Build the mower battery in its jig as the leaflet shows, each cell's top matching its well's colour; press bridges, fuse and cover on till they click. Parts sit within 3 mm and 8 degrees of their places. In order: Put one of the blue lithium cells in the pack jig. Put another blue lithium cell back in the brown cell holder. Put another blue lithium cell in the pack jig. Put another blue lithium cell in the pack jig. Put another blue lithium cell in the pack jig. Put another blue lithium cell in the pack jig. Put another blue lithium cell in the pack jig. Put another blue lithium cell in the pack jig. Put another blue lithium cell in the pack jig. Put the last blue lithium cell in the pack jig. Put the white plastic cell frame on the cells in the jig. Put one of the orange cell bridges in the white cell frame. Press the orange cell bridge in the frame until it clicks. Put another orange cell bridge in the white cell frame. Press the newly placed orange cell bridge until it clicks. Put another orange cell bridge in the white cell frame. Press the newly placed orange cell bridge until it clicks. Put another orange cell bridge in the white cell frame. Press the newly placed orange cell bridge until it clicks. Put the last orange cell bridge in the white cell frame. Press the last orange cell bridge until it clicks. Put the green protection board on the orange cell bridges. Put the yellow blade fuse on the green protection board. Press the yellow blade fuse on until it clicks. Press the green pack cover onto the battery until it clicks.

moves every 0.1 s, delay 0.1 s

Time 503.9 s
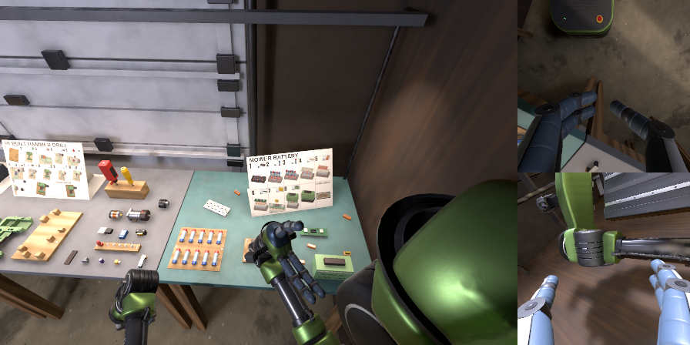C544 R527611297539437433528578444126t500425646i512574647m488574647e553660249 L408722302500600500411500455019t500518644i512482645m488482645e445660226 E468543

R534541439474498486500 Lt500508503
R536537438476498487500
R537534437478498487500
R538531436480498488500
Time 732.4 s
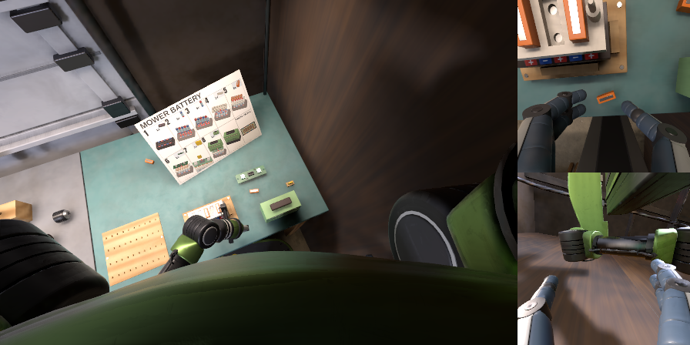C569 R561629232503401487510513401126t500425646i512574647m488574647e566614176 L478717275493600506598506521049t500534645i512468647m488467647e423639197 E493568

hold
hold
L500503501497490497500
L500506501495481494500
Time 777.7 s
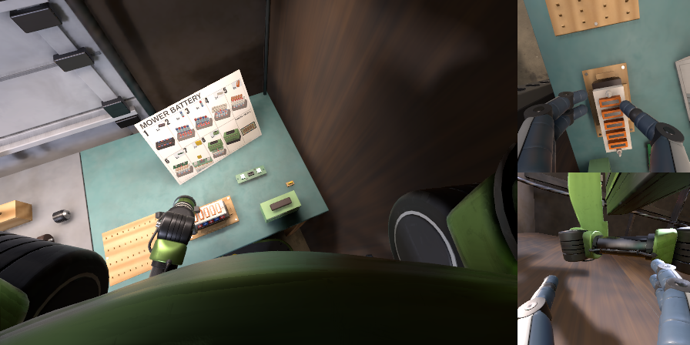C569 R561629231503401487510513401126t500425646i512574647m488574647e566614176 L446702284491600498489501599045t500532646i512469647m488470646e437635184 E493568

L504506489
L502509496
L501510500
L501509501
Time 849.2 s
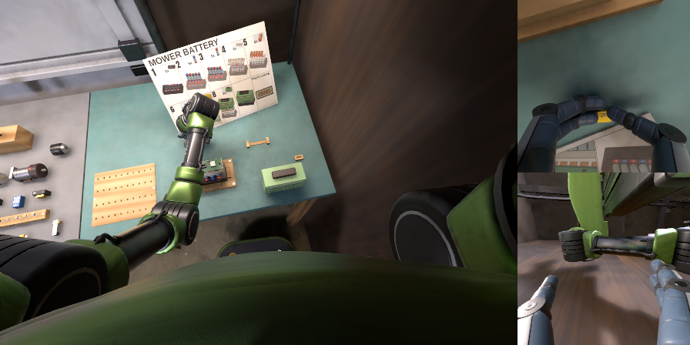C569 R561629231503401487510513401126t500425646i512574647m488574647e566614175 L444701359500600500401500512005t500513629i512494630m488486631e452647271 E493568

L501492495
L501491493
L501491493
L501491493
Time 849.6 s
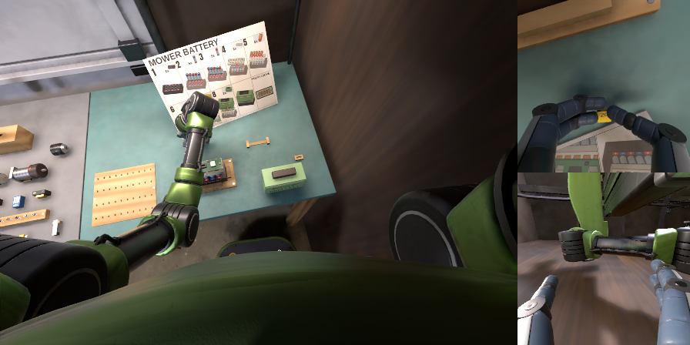C569 R561629231503401487510513401126t500425646i512574647m488574647e566614175 L445698358500600500401500512005t500513629i512494630m488486631e451647270 E493568

L501491493
L501493495
hold
hold
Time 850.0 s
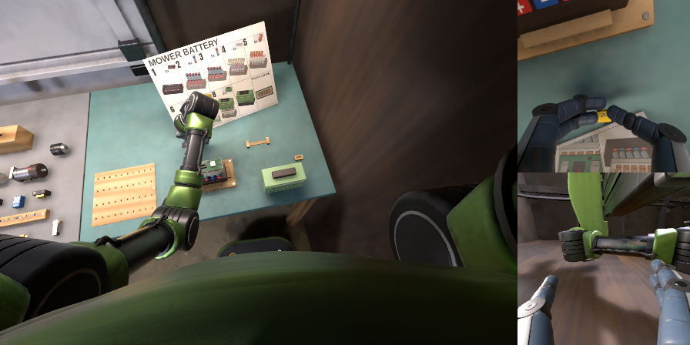C569 R561629231503401487510513401126t500425646i512574647m488574647e566614175 L445695355500600500401500512005t500513629i512494630m488486631e451648268 E493568

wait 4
Lt500497498i500502500
Li500496502
Li500496502
Lm500505498
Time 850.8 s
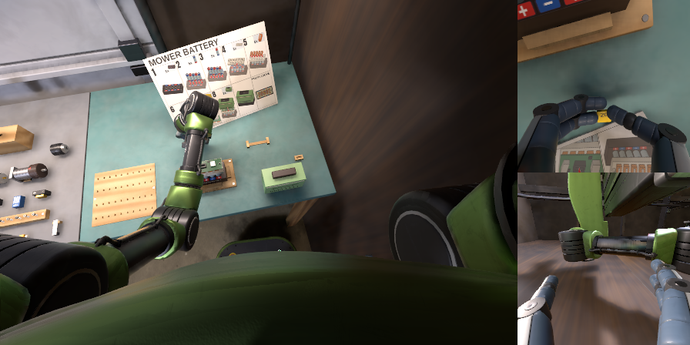C569 R561629231503401487510513401126t500425646i512574647m488574647e566614175 L445695355500600500401500512005t500512629i512495630m488486631e451648268 E493568

Li500496502
Li500496502
Li500496502
Li500496502
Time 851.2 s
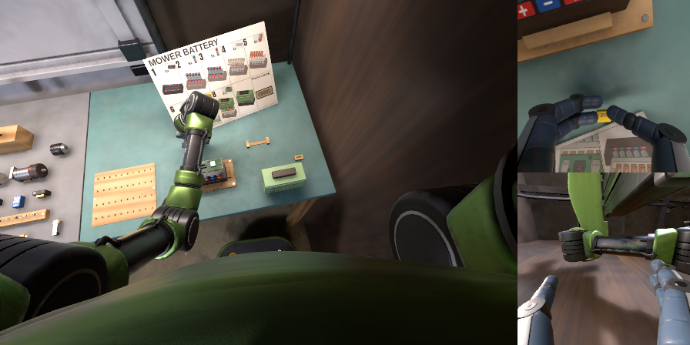C569 R561629231503401487510513401126t500425646i512574647m488574647e566614175 L445695355500600500401500512008t500512629i512489632m488486631e451648268 E493568

hold
hold
Rt500506503i500497501m500497501
Rt500534510i500484506m500484506
Rt500567508i500462510m500462510
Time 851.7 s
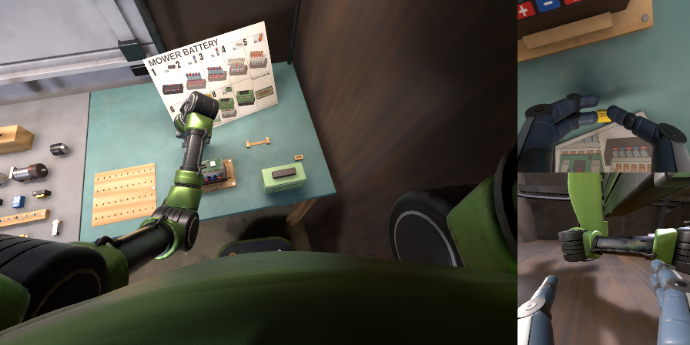C569 R561629231503401487510513401126t500426646i512573647m488573647e566614175 L445695355500600500401500512009t500512629i512486634m488486631e451648268 E493568

Rt500590492i500450509m500450509
Rt500586474i500453504m500453504
Rt500556475i500470500m500470500
Rt500527482
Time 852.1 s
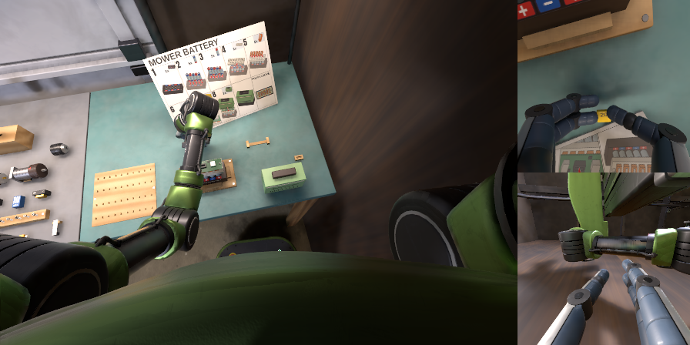C569 R561629231503401487510513401000t500521643i512525657m488525657e566614175 L445695355500600500401500512009t500512629i512486634m488486631e451648268 E493568

Rt500512492i500491499m500491499
Rt500506495i500477490m500477490
Rt500492500i500477475m500477475
Rt500483502i500484458m500484458
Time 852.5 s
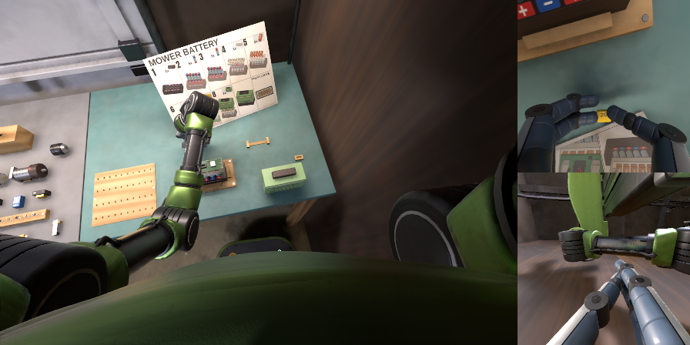C569 R561629231503401487510513401000t500522643i512523657m488523657e566614175 L445695355500600500401500512009t500512629i512486634m488486631e451648268 E493568

Rt500480502i500494457m500494457
Rt500482503i500501470m500501470
Rt500482507i500503486m500503486
Rt500481512i500500488m500500488
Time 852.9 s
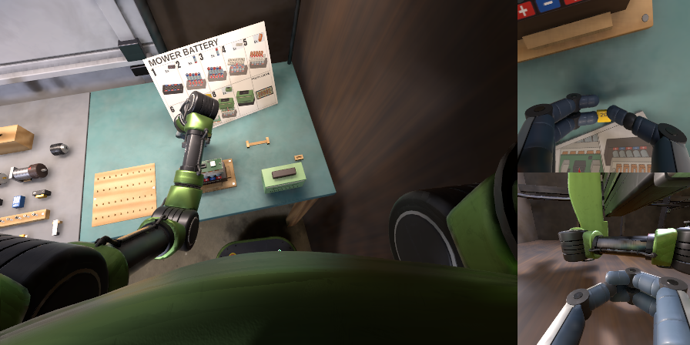C569 R561629231503401487510513401000t500525630i512512621m488512621e566614175 L445695355500600500401500512009t500512629i512486634m488486631e451648268 E493568

Rt500481513i500500490m500500490
Ri500500490m500500490 Li500501501
Rt500479515i500500491m500500491 Li500496502
Ri500500491m500500491
Rt500478517 Li500496502
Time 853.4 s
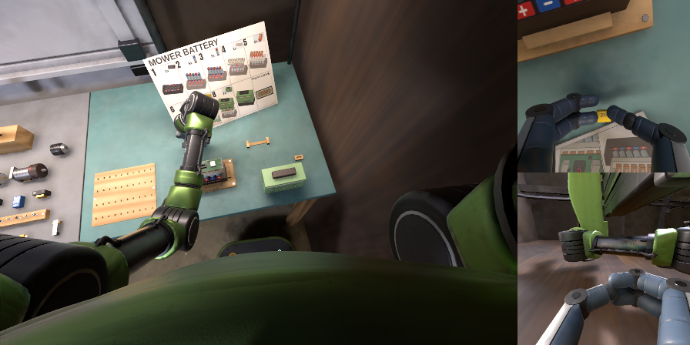C569 R561629231503401487510513401000t500526625i512514618m488514618e566614175 L445695355500600500401500512010t500512629i512484635m488486631e451648268 E493568

Rt500477517i500500492m500500492 Li500496502
Li500496502
Ri500501491m500501491 Li500496501
Li500496501
Rt500476518 Li500496501
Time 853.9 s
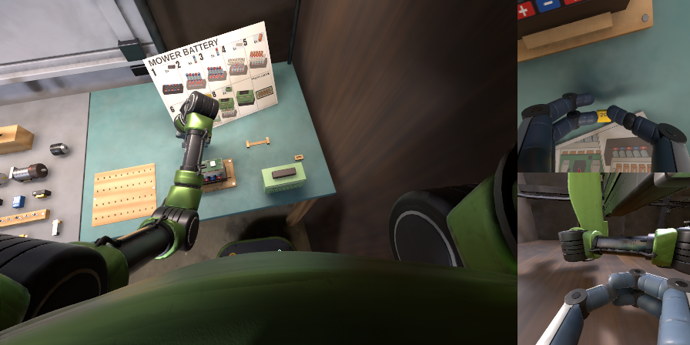C569 R561629231503401487510513401000t500526624i512514617m488514617e566614175 L445695355500600500401500512013t500512629i512479638m488486631e451648268 E493568

Li500496501
Rt500475519i500501492m500501492
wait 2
Rt500473520i500502496m500502496
Rt500459525i500511512m500511512
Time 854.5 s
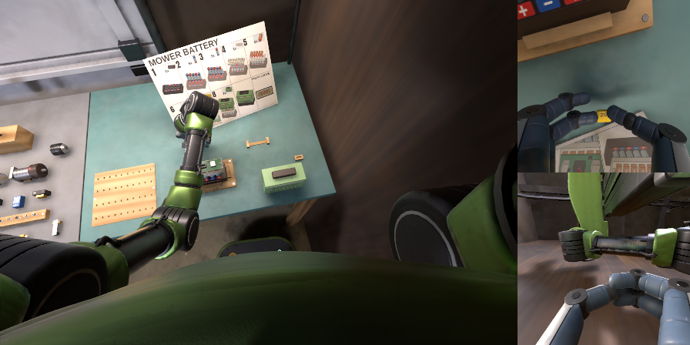C569 R561629231503401487510513401000t500527624i512514617m488514617e566614175 L445695355500600500401500512015t500512629i512475639m488486631e451648268 E493568

Rt500425530i500535529m500535529
Rt500402522i500553529m500553529
Ri500565519m500565519
Rt500437497i500547503m500547503
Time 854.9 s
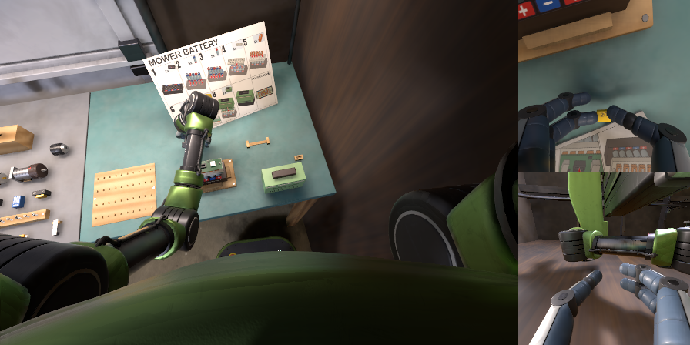C569 R561629231503401487510513401066t500463655i512546648m488546648e566614175 L445695355500600500401500512015t500512629i512474639m488486631e451648268 E493568

Rt500476492
Rt500490496i500504499m500504499
Ri500499500m500499500
R500497499t500499499 L500497499
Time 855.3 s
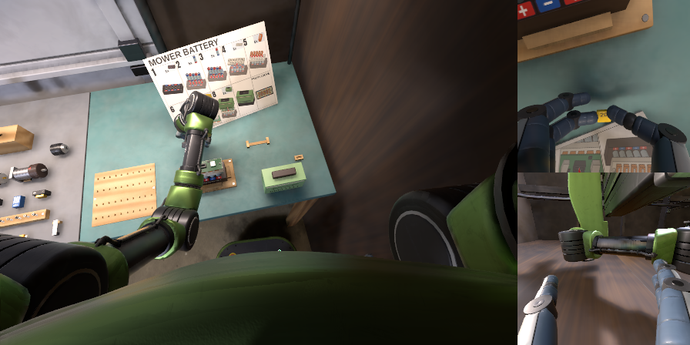C569 R561629231503401487510513401126t500423646i512577646m488577646e566614175 L445695355500600500401500512015t500512629i512474639m488486631e451648268 E493568

R500491499t500501500e500491500 L500491499e500491500
R500482499e500482500 L500482499e500482500
R500474500e500475500 L500474500e500475500
R500473500i500499500m500499500e500474500 L500473500e500474500
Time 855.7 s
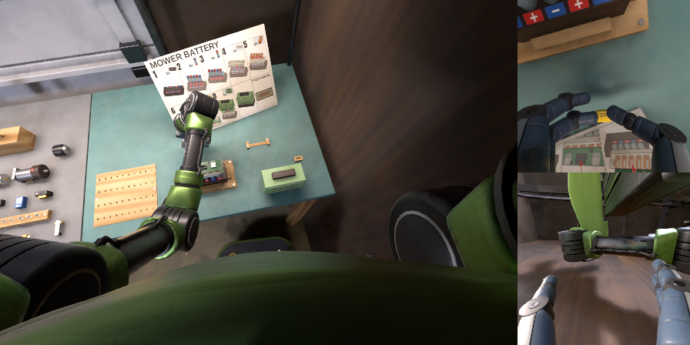C569 R561629231503401488510513401126t500424646i512575647m488575647e566614175 L445695355500600500401500512015t500512629i512474639m488486631e451649268 E493568

R500476500t500501500e500476501 L499476500e500475500
R500485499e499484501 L499485499e500482500
hold
hold
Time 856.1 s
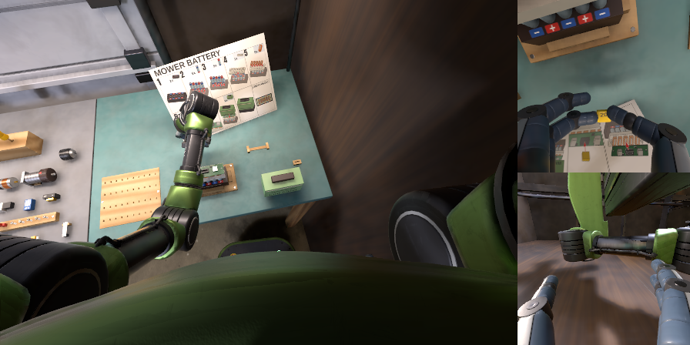C569 R561629231503401487510513401126t500425646i512574647m488574647e566614175 L445695355500600500401500512015t500512629i512474639m488486631e451648268 E493568

L500499500
hold
hold
R500501511495497501500 L507499501503499493500
R501504524489493502500 L516498502506497486500
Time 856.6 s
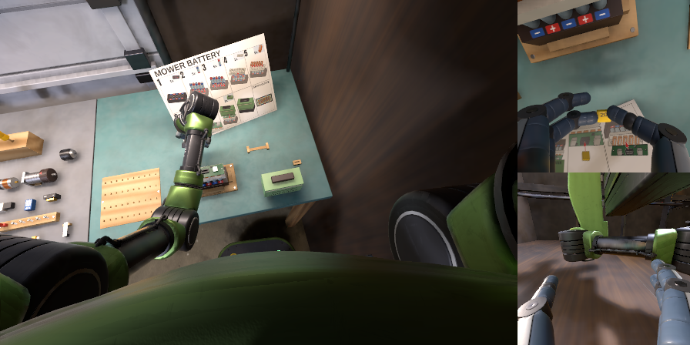C569 R561629231503401488510513401126t500425646i512574647m488574647e566614175 L445695355500600500401500512015t500512629i512474639m488486631e451648268 E493568

R501508541480489504500 L527496503509495476500
R502512554474485506500 L537494503512494469500
R502515564469483508500 L543490503513493463500
R501518570466482510500 L546487501513492459500
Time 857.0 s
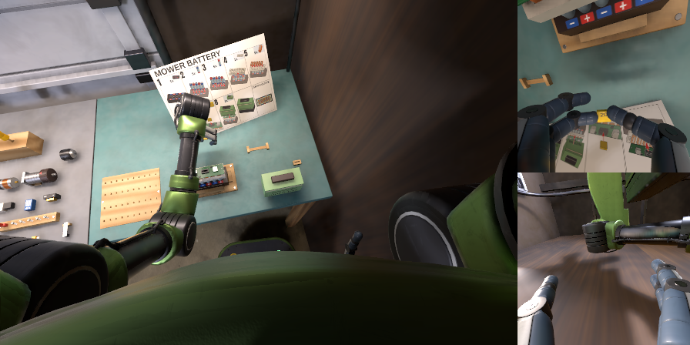C569 R562633249509402516525487404126t500425646i512574647m488574647e568614176 L457694357532594514405531508015t500512629i512474639m488486631e449649263 E493568

R500519572465482512500 L545483499513492457500
R498520573464482513500 L543481497512491456500
R496520573463483515500 L538478495512490456500
R494519573462484517500 L535475492511489455500
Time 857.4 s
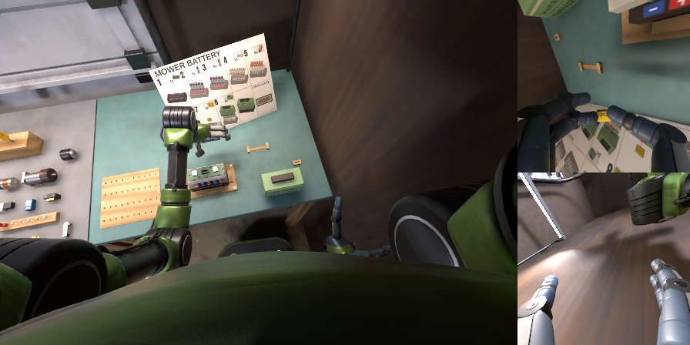C569 R562639272515415551545460420126t500425646i512574647m488574647e572613176 L472688357566569529426567507015t500512629i512474639m488486631e448651256 E493568

R490519572461486519500 L530472488511488456500
R488518567462488520500 L525471485510487458500
R489514550470492516500 L516476487507490467500
R491509531480495510500e505500501 L509483490504493478500
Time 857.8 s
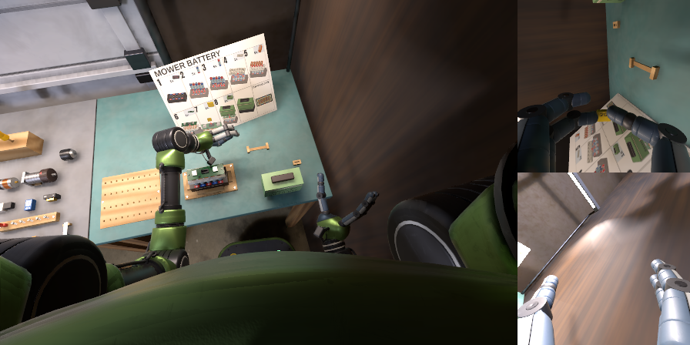C569 R559646297519448583566444450126t500425646i512574647m488574647e578612176 L482678354585526546466594509015t500512629i512474639m488486631e447653243 E493568

R494506518487497506500e494500498 L504490494502496487500
R495504514490498504500e488501497 L503493495501497490500
R495503513492499504500e484502497 L503493496501497491500
R495503512493499504500e481503498 L503493495501497491500
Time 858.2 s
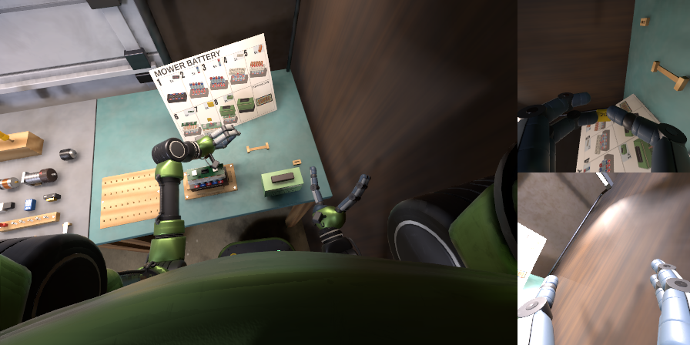C569 R556649304520464591572443461126t500425646i512574647m488574647e577612177 L484674352586510551482598510015t500512629i512474639m488486631e447653236 E493568

R496503512493499504500e485504499 L503494495501497492500
R496504512492499504500e494504501 L502494495501497492500
R498502512493500504500e510504505 L503494495501497492500
R498501512494500504500e528505511 L503493495500497492500
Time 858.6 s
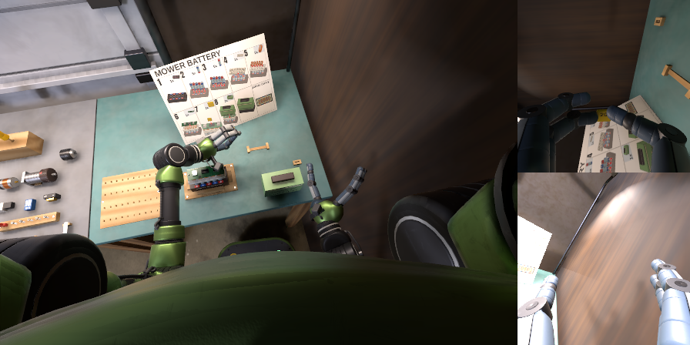C569 R555650309520472594575443467126t500425646i512574647m488574647e572614176 L485672351584502554491599511015t500512629i512474639m488486631e448653233 E493568

R497503512493500504500e538505515 L504491492500496488500
R495505513491500505500e534506516 L504484486499492477500
R491505513490498505500e523507514 L503479480498488468500
R488504513491498506500 L498479476496485463500
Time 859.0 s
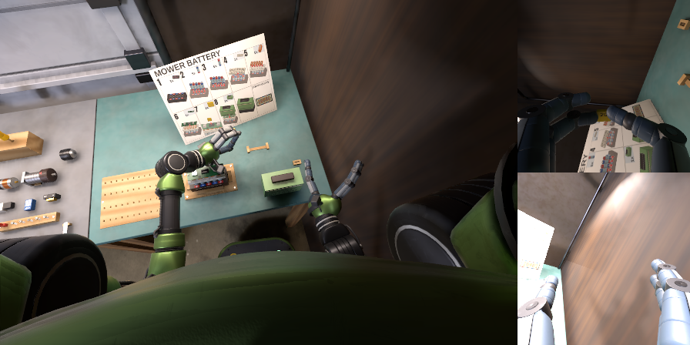C569 R554652313522482596578445472126t500425646i512574647m488574647e581615180 L486667347579487559509599510015t500512629i512474639m488486631e448652228 E493568

R491503512491499505500 L493482475495484462500
R494503511492501505500e503508508 L487488475492483461500
R495503511492501504500e502508509 L483494474490482461500
R494503512491501505500e502509510 L477501473487482460500
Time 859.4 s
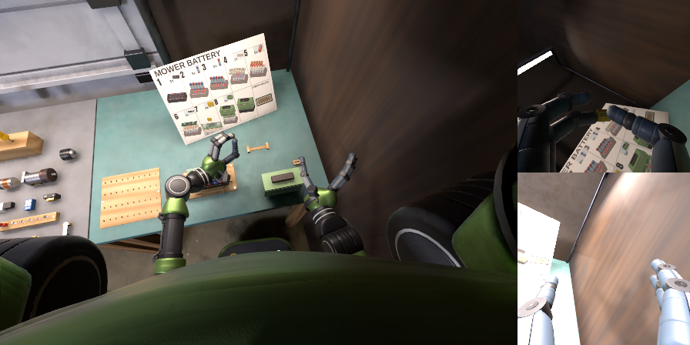C569 R551653317521493597582447478126t500425646i512574647m488574647e584618184 L484661340555461574549587509015t500512629i512474639m488486631e449650214 E493568

R493503514490501505500 L473506472486482461500
R489504517487501507500 L468511473484481461500
R484506520483501510500 L465515474482481462500
R475507524476502513500 L463519477480481463500
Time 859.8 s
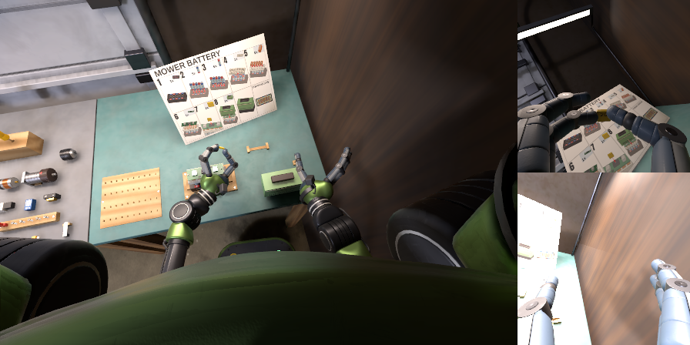C569 R548655323523510597586451485126t500425646i512574647m488574647e584624189 L472663330513461591584554511015t500512629i512474639m488486631e444644197 E493568

R466508526469504516500 L463522481478480466500
R456507524465505516500 L467524486477480470500
R448506518463506515500 L473524491477482476500
R440503510461507512500 L481520494481486483500
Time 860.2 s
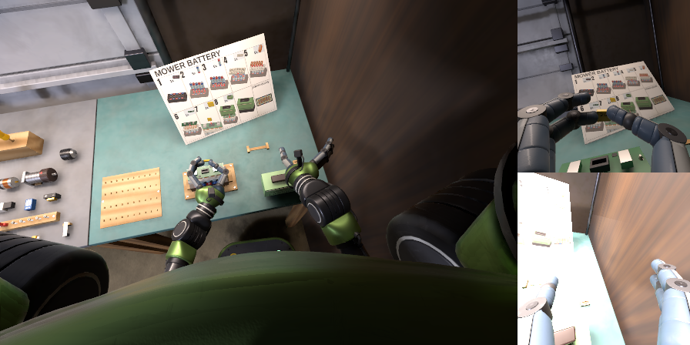C569 R537658331522543587593463495126t500425646i512574647m488574647e583635203 L461670325484483597594527520015t500512629i512474639m488486631e438640191 E493568

R434501502460509509500 L488515496486491489500
R428499495459512505500 L494515498492495494500
R424499491458514502500 L497517499
R422501488458516499500 L499514500
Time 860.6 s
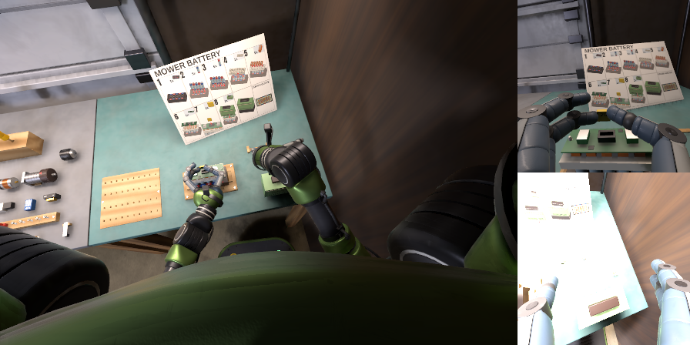C569 R514660330524579556596471499126t500425646i512574647m488574647e569651235 L457677323473501596595519527015t500512629i512474639m488486631e433638189 E493568

R423504488460516497500
R431505488464515496500
R442506489470512496500
R456507491480508497500
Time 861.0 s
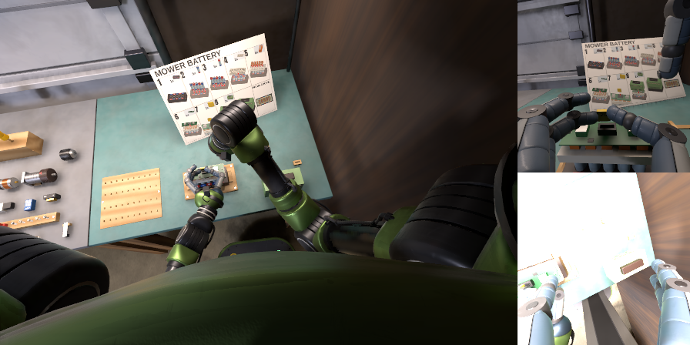C569 R490662325534593512594467495126t500425646i512574647m488574647e543651265 L457680323472502596595518527015t500512629i512474639m488486631e433638190 E493568

R468508492
R481506494
hold
hold
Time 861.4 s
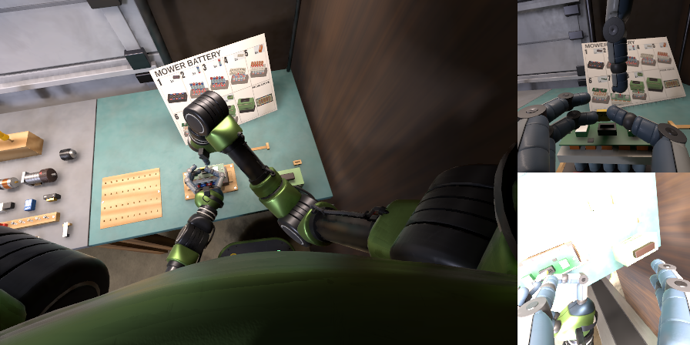C569 R479664323536593498593464495126t500425646i512574647m488574647e532647273 L457680323472502596595518527015t500512629i512474639m488486631e433638190 E493568

hold
hold
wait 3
R502499499 L502499499
hold
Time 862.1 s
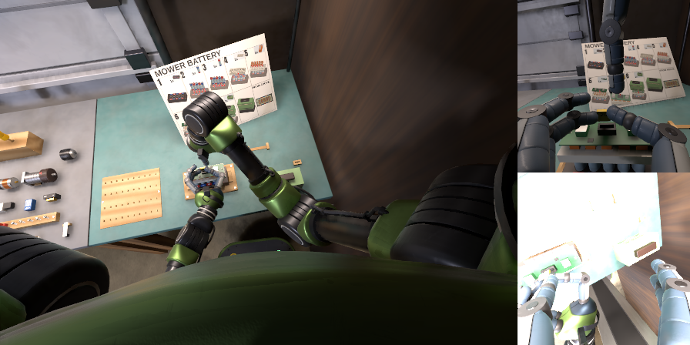C569 R479664323536593498593464495126t500425646i512574647m488574647e532647273 L457680323472502596595518527015t500512629i512474639m488486631e433639190 E493568

L502499499
hold
hold
hold
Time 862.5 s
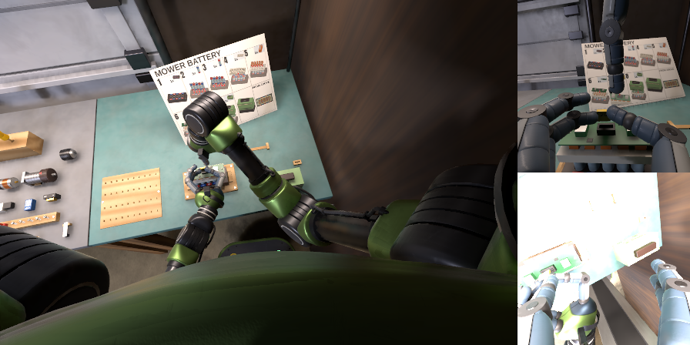C569 R479664323536593498593464495126t500425646i512574647m488574647e532647273 L457679323472501596595518527015t500512629i512474639m488486631e433639190 E493568

L501500499499501499500
L501500499498502498500
L501500499497502497500
L501501499497503496500
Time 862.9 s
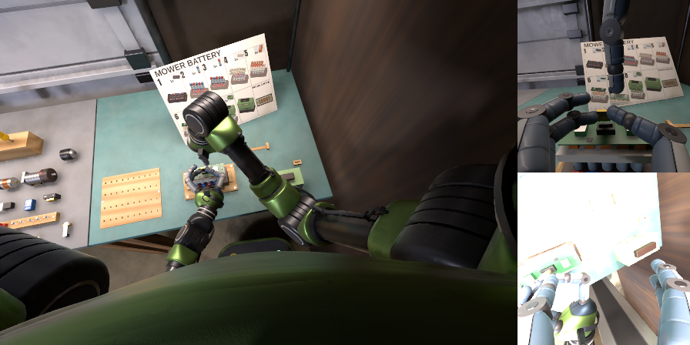C569 R479664323536593498593464495126t500425646i512574647m488574647e532647273 L457680323474503596595517526015t500512629i512474639m488486631e434638190 E493568

L501502499497504496500
L501503499496504496500
L502502499496504496500
L502502499497503497500
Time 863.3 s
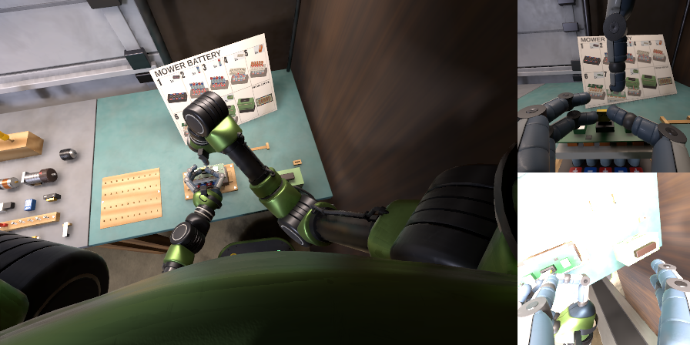C569 R479664323536593498593464495126t500425646i512574647m488574647e532647273 L458680323478508597597514521015t500512629i512474639m488486631e438638188 E493568

L501501499498502498500
hold
hold
hold
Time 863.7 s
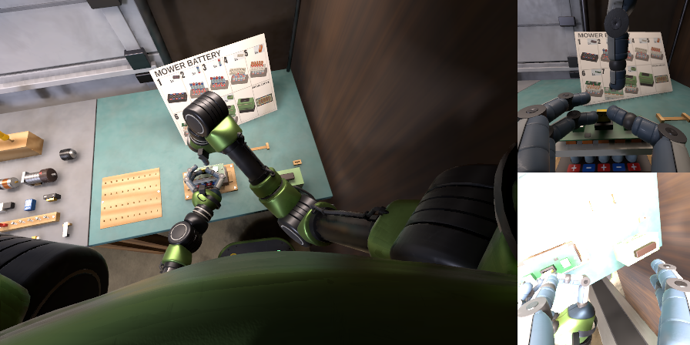C569 R479664323536593498593464495126t500425646i512574647m488574647e532647273 L458681323480511597598512518015t500512629i512474639m488486631e441638187 E493568

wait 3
R498501496500505501500 L501500500
R496503492500511502500 L501500500500500499500
R493506488501517503500
R491508487501519503500 L501500500
